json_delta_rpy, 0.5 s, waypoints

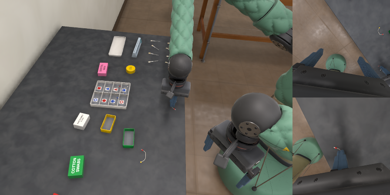R 665 -306 12, 0 0 -100, 74 -67 0, 0. L 789 44 186, 0 0 -100, 0 -100 0, 110. Camera 1123 148 721, -39 -56 -73, -84 53 4

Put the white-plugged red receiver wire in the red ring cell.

{"right": {"position": {"x": 6.0, "y": -4.6, "z": 37.2}}, "left": {"position": {"x": 0.0, "y": -0.3, "z": 0.1}, "rotation": {"roll": -0.1, "pitch": -0.1, "yaw": 0.0}}}
